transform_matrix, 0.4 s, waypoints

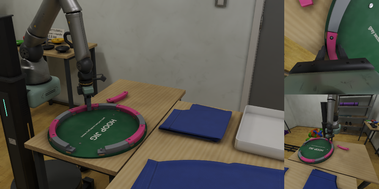R 46 -319 18, 0 0 -100, -68 -73 0, 39. Camera -1066 -1135 685, 83 38 -41, 42 -91 0
matrix: 0.733 -0.680 0.002 0.046 -0.680 -0.733 0.003 -0.319 -0.001 -0.003 -1.000 0.018; gripper: 0.039

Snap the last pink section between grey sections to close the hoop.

matrix: 0.733 -0.680 0.005 0.046 -0.680 -0.733 0.001 -0.320 0.003 -0.004 -1.000 0.033
